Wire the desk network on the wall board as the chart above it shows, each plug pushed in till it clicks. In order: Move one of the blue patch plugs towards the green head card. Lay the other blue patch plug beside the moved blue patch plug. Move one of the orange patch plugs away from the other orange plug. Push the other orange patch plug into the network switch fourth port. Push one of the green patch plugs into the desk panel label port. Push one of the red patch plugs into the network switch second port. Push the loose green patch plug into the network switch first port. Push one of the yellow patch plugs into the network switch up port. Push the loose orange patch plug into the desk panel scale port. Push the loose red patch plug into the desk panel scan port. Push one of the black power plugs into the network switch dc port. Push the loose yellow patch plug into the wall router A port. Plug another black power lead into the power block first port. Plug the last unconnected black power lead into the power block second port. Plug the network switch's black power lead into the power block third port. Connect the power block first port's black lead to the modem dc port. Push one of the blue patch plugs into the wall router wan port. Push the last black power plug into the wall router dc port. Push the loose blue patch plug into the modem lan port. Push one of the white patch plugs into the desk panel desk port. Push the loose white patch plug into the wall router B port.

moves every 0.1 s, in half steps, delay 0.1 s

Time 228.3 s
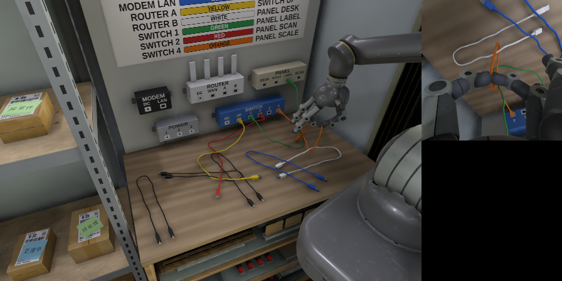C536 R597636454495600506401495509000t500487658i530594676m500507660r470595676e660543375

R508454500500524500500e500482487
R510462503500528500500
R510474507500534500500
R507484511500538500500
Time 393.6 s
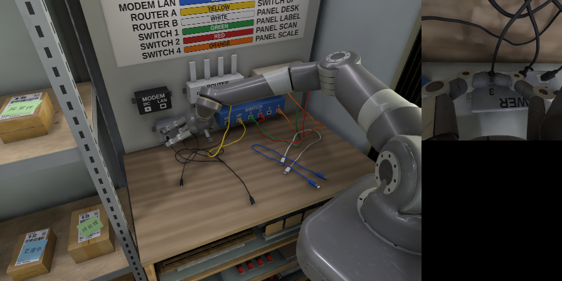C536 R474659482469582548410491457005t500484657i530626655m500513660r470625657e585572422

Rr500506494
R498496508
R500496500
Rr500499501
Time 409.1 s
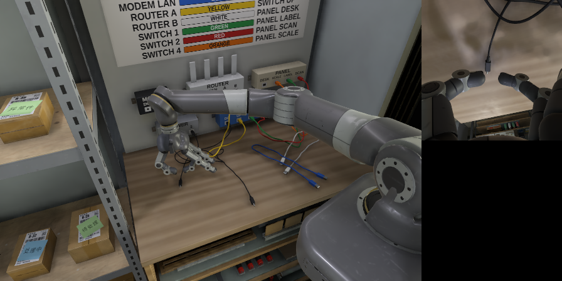C536 R465665427510599487599491508021t500477658i530622659m500521660r470623658e555593416

R496536499500504500500
R496544499500506500500
R497540501500506500500
R499532502
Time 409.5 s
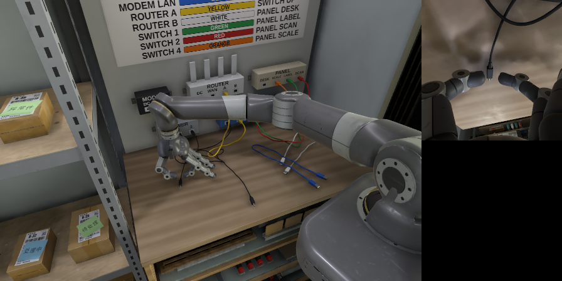C536 R464672427510599487599491504021t500477658i530622659m500521660r470623658e554597415

R500520500
R501510498
R500504500
hold
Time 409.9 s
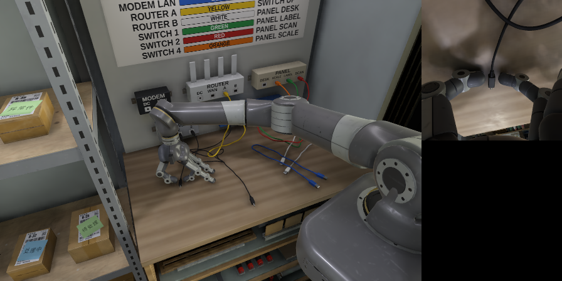C536 R464677427509599487600491503020t500477657i530622659m500521660r470623658e553599414

hold
R502500501t500505501i500503498m500495500
R502498501
Rt500505501m500495500
R500498500t500504500m500495500
R500492500t500503500m500495500e503504499
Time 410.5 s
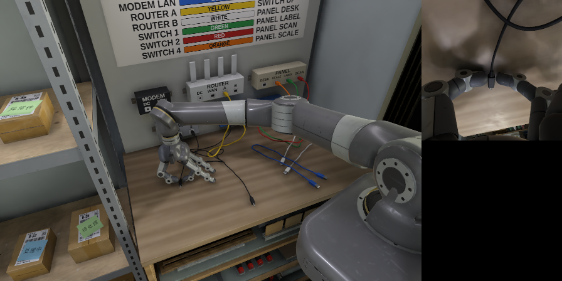C536 R464677427509599487600491503012t500481658i530624657m500516660r470623658e553599414

R501482498t500499499m500499499
R500464500t500506495i500497503m500488492r500499500
R500450500t500514491i500493506m500477484r500496503
R500454500t500519487i500493506m500470478r500493506
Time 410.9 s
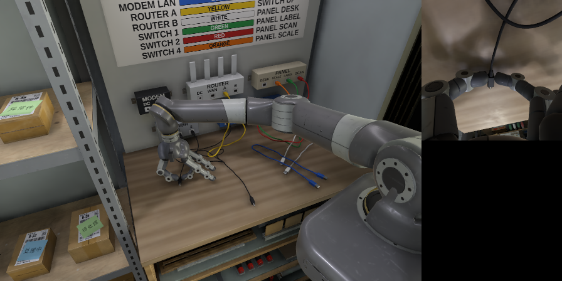C536 R464672427509599487600491503008t500482657i530624657m500514660r470623659e554598415

R500466500t500518488i500492506m500472480r500493505
R500482500t500519488i500492506m500471480r500494504
Ri500492506r500495504
Rt500519488i500492505r500492505
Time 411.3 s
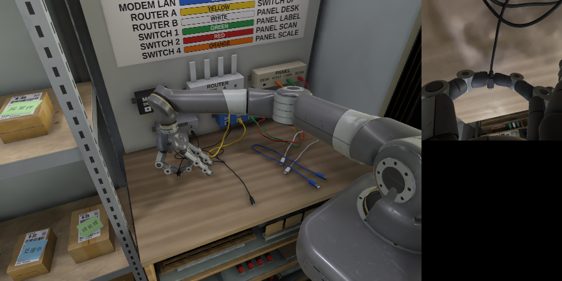C536 R464665427509599487600491503005t500484657i530615665m500512658r470612667e554593416

Ri500492505
Ri500509494r500509493
Ri500518486r500516488
Ri500516487r500517487
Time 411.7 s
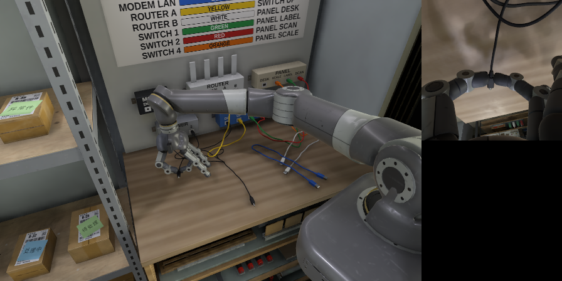C536 R464665427509599487600491503005t500484657i530609669m500512659r470607670e554593416

Ri500507494r500512490
Ri500507494
Ri500507494
Ri500504496
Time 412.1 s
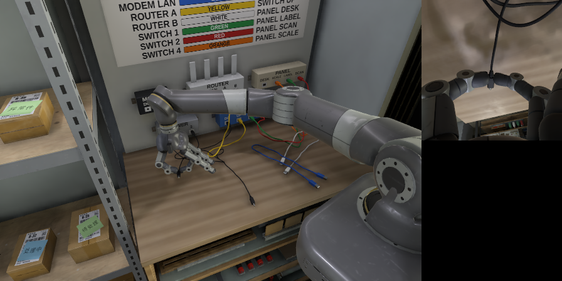C536 R464665427509599487600491503005t500484657i530623659m500512659r470625656e554593416

hold
hold
hold
R494486506
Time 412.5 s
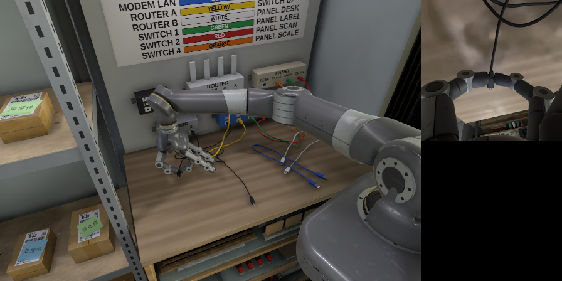C536 R464665427509599487600491503005t500484657i530626655m500512659r470626656e554593416

R486470512497498501500
R479456519497490501500e474472496
R476450522498480499500
R480456517498464499500
